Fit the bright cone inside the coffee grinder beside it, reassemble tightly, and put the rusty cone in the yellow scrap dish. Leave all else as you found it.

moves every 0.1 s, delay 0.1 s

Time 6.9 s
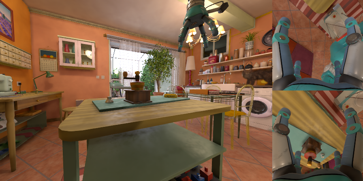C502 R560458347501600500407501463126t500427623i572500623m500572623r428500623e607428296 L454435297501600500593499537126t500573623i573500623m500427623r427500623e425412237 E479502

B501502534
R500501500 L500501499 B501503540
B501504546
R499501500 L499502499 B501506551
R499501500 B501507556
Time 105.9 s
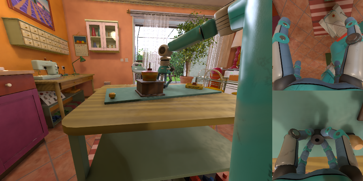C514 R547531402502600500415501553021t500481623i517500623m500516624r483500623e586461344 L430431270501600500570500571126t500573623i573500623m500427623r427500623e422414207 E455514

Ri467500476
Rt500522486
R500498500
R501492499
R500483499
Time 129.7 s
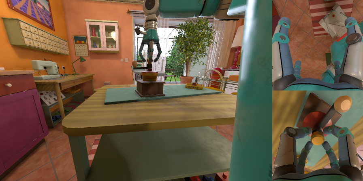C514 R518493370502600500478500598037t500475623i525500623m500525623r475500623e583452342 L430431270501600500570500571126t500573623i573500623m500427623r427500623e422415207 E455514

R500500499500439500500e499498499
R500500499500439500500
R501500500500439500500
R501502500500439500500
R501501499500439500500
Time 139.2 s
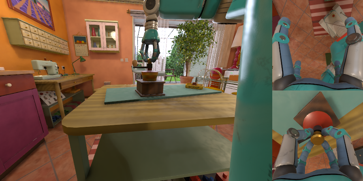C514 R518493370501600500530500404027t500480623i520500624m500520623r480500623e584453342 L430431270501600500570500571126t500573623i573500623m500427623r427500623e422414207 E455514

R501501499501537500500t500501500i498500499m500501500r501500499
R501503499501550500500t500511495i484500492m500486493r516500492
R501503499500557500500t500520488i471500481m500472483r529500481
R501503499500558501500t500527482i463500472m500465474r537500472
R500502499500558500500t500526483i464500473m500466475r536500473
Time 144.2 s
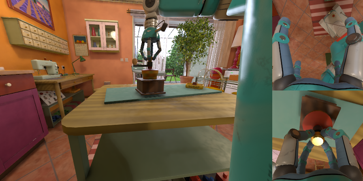C514 R518492370501600500404501528022t500483622i517500623m500518622r482500622e583451342 L430431270501600500570500571126t500573623i573500623m500427623r427500623e422414207 E455514

R500499498
R500499498500504500500
R501499498500508500500
R500498499500512500500
R501497499501514500500
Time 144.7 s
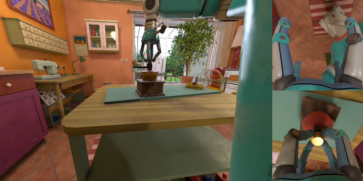C514 R518493370501600500407501537022t500483622i517500623m500518622r482500622e583452342 L430431270501600500570500571126t500573623i573500623m500427623r427500623e422414207 E455514

R501497499501510500500
R501497498500505500500
hold
hold
R501497499500506500500
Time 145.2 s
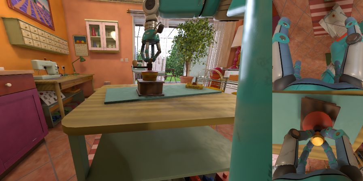C514 R518493370501600500411501545022t500483622i517500623m500518622r482500622e584452342 L430431270501600500570500571126t500573623i573500623m500427623r427500623e422414207 E455514

R501497499500512500500
R501497499500515500500
R500497498501515500500
R500497498501510500500
hold
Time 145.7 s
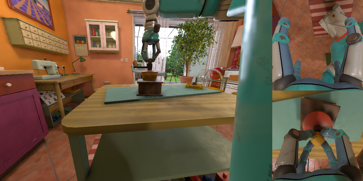C514 R518493370501600501422501562022t500483622i517500623m500518622r482500622e584452342 L430431270501600500570500571126t500573623i573500623m500427623r427500623e422414207 E455514

R501497499
hold
R501502499500501500500t500519489i472500482m500473483r528500482
Rt500507497i489500496m500490496r511500496
R501501499500500500500t500499500i501500500m500501500r499500500
R501500499t500498500i502500500m500502500r498500500
R501500499t500497500i503500500m500503500r497500500
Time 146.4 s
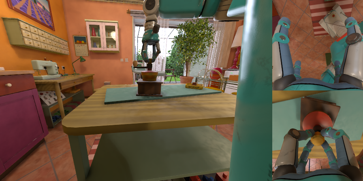C514 R518493370501600501422500562025t500481623i519500623m500520623r480500623e584452342 L430431270501600500570500571126t500573623i573500623m500427623r427500623e422414207 E455514

R501495499t500496500i503500500m500503500r497500500
R501488499500500500500t500488500i513500500m500512500r488500500
R500478497500496500500t500480500i520500500m500520500r480500500
R500471492500492499500t500476500i526500500m500525500r475500500e495489498
R500469478500489499500
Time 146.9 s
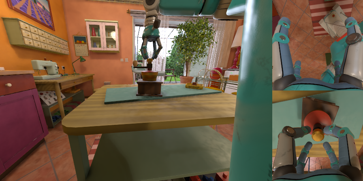C514 R518486370501600501419500559056t500465623i534500624m500534623r466500623e582450342 L430431270501600500570500571126t500573623i573500623m500427623r427500623e422414207 E455514

R499471464500486500500t500490500m500511500
R499479455500485500500
R499485451500485500500
R499489453499485500500
R499491459499485500500
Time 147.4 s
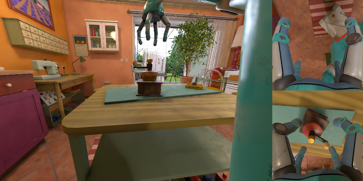C514 R518474349501600501407501537084t500451623i549500623m500549623r451500623e584446339 L430431270501600500570500571126t500573623i573500623m500427623r427500623e422415207 E455514

R499494470500485500500
R499497481500486500500
R500499491499491500500
hold
hold
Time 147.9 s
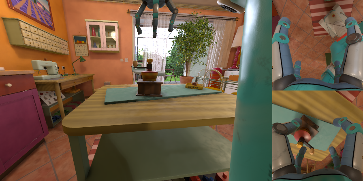C514 R517471338501600501401501515085t500451623i549500623m500549623r451500623e584445339 L430431270501600500570500571126t500573623i573500623m500427623r427500623e422415207 E455514

hold
hold
hold
hold
hold
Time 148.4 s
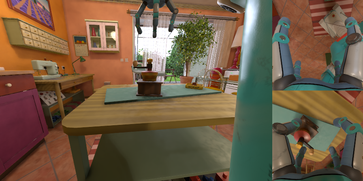C514 R517471338501600501401501516085t500451623i549500623m500549623r451500623e584445339 L430431270501600500570500571126t500573623i573500623m500427623r427500623e422414207 E455514

hold
hold
hold
hold
hold
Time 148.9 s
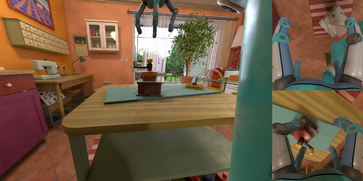C514 R517471338501600501401501516085t500451623i549500623m500549623r451500623e584445339 L430431270501600500570500571126t500573623i573500623m500427623r427500623e422414207 E455514

done
